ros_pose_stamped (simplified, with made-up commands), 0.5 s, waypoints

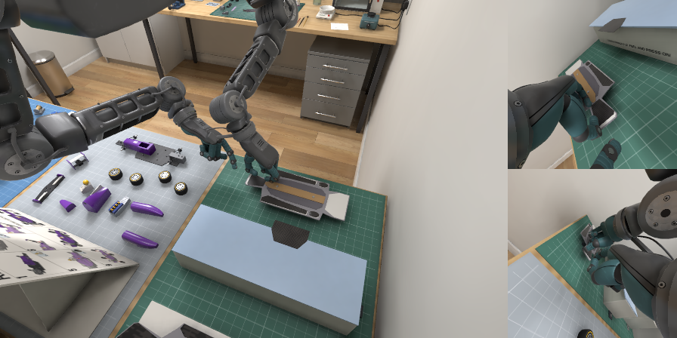R 148 -24 909, 18 -42 -89, 98 5 18, 0, tips 33 78 95, 29 110 121, 6 40 64, -10 38 58. L 285 7 877, -1 1 -100, -99 14 1, 12, tips 18 -28 106, 17 -66 108, 6 -44 74, -10 -40 66. Base. Camera 468 -461 1470, -27 62 -74, 92 38 -2
right_pose: {position: {x: 0.1479, y: -0.0242, z: 0.9087}, orientation: {x: 0.682, y: 0.692, z: -0.087, w: 0.218}}
right_gripper: {position: 0.0000}
right_thumb: {thumb_x: 0.0330, thumb_y: 0.0784, thumb_z: 0.0947}
right_index: {index_x: 0.0287, index_y: 0.1099, index_z: 0.1211}
right_middle: {middle_x: 0.0056, middle_y: 0.0401, middle_z: 0.0640}
right_ring: {ring_x: -0.0100, ring_y: 0.0376, ring_z: 0.0584}
left_pose: {position: {x: 0.2846, y: 0.0074, z: 0.8771}, orientation: {x: 0.654, y: -0.757, z: -0.005, w: 0.000}}
left_gripper: {position: 0.0115}
left_thumb: {thumb_x: 0.0177, thumb_y: -0.0282, thumb_z: 0.1063}
left_index: {index_x: 0.0175, index_y: -0.0658, index_z: 0.1080}
left_middle: {middle_x: 0.0064, middle_y: -0.0436, middle_z: 0.0743}
left_ring: {ring_x: -0.0100, ring_y: -0.0399, ring_z: 0.0658}
base: {forward: 0.0000, left: 0.0000, turn_left: 0.000}

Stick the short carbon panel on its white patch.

right_pose: {position: {x: 0.1478, y: -0.0242, z: 0.9087}, orientation: {x: 0.682, y: 0.692, z: -0.087, w: 0.218}}
right_thumb: {thumb_x: 0.0327, thumb_y: 0.0779, thumb_z: 0.0944}
right_index: {index_x: 0.0285, index_y: 0.1092, index_z: 0.1214}
right_middle: {middle_x: 0.0056, middle_y: 0.0401, middle_z: 0.0639}
right_ring: {ring_x: -0.0100, ring_y: 0.0377, ring_z: 0.0583}
left_pose: {position: {x: 0.2813, y: 0.0074, z: 0.8774}, orientation: {x: 0.654, y: -0.757, z: -0.006, w: 0.000}}
left_gripper: {position: 0.0113}
left_thumb: {thumb_x: 0.0178, thumb_y: -0.0281, thumb_z: 0.1063}
left_index: {index_x: 0.0175, index_y: -0.0657, index_z: 0.1076}
left_middle: {middle_x: 0.0064, middle_y: -0.0436, middle_z: 0.0744}
left_ring: {ring_x: -0.0100, ring_y: -0.0399, ring_z: 0.0659}
base: {forward: -0.0001, left: 0.0000, turn_left: 0.000}
